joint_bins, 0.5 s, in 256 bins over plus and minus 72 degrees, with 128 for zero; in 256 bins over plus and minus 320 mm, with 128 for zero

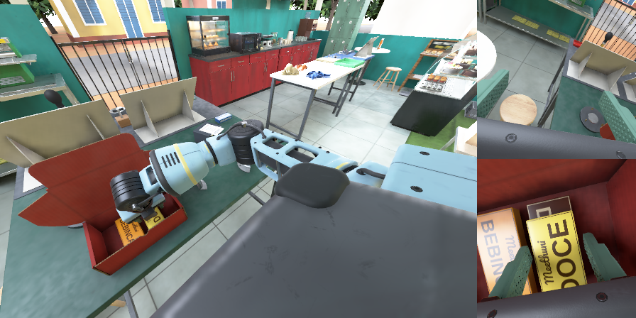R joints 98 17 -96 90 -122 76 80, 548 -39 885, 36 -1 -93, -2 -100 0, 63. L joints 34 78 30 129 66 -75 -138, 453 448 1301, 94 3 -33, 8 -99 13, 110. Torso joints 464. Base. Head -45 43. Camera 136 -59 1388, 52 -52 -68, -70 -71 0

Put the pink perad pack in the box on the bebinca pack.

136 130 131 134 135 135 129 147 128 128 128 128 128 128 128 255 128 128 128 128 128 128
